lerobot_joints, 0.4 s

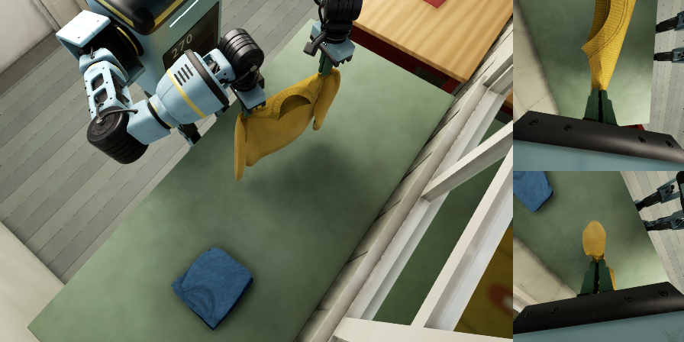R joints 120 34 -82 100 108 -106 2, 425 -153 423, 0 -2 -100, -92 39 -1, 4. L joints 119 15 -86 69 -74 101 -57, 520 67 425, 0 -6 -100, -92 39 -2, 3. Torso joints 503. Base. Camera 742 -501 1180, -24 28 -93, 80 59 -3
{"right_j1.pos": 119.8, "right_j2.pos": 34.1, "right_j3.pos": -82.0, "right_j4.pos": 99.5, "right_j5.pos": 108.3, "right_j6.pos": -105.9, "right_j7.pos": 1.7, "right_grip.pos": 4, "left_j1.pos": 119.3, "left_j2.pos": 14.9, "left_j3.pos": -85.9, "left_j4.pos": 68.5, "left_j5.pos": -74.5, "left_j6.pos": 101.3, "left_j7.pos": -56.5, "left_grip.pos": 3, "t1.pos": 502.7, "forward.pos": 0.0, "left.pos": 0.0, "turn_left.pos": 0.0}

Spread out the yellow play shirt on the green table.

{"right_j1.pos": 125.2, "right_j2.pos": 35.4, "right_j3.pos": -88.4, "right_j4.pos": 103.2, "right_j5.pos": 112.8, "right_j6.pos": -102.1, "right_j7.pos": 11.4, "right_grip.pos": 1, "left_j1.pos": 118.4, "left_j2.pos": 11.5, "left_j3.pos": -85.1, "left_j4.pos": 62.8, "left_j5.pos": -75.3, "left_j6.pos": 100.7, "left_j7.pos": -67.1, "left_grip.pos": 2, "t1.pos": 503.0, "forward.pos": -0.1, "left.pos": 0.2, "turn_left.pos": 0.0}
